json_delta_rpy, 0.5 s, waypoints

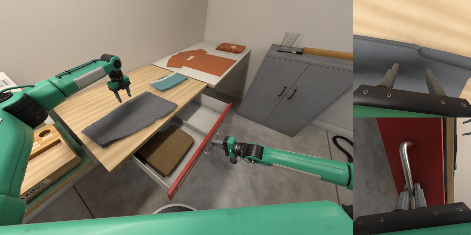R 502 -244 60, 58 70 -42, 27 32 91, 12. L 748 277 230, 1 0 -100, 79 -62 0, 60. Base. Camera 136 -5 660, 70 -4 -71, -6 -100 0

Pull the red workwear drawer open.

{"right": {"position": {"x": -47.7, "y": -60.5, "z": -0.6}, "rotation": {"roll": -0.5, "pitch": 0.2, "yaw": -0.3}, "grip": 0.00}, "left": {"position": {"x": 0.1, "y": -0.4, "z": 0.0}}}
